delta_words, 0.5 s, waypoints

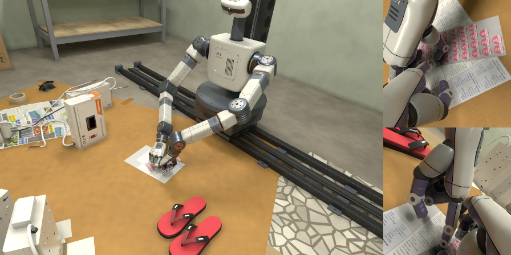R -109 948 1030, -6 94 -32, -19 -33 -92, 27, tips 16 17 106, 16 76 108, 7 43 74, -10 40 66, -21 39 60. L -26 935 991, 35 92 -18, 82 -40 -41, 0, tips 33 -78 95, 26 -142 99, 5 -40 64, -10 -38 59, -22 -38 55. Base. Camera 962, 4 55 84, 100 -7 0

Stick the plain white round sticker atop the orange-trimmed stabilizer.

R down 1 tipaway 0 close 1t500500500i500500500r500500499l501500499 L left 1 up 5 near 7 tipnear 1 tipright 2 open 1t500500499i502503503m500501500r500500500l500500500 B500500500
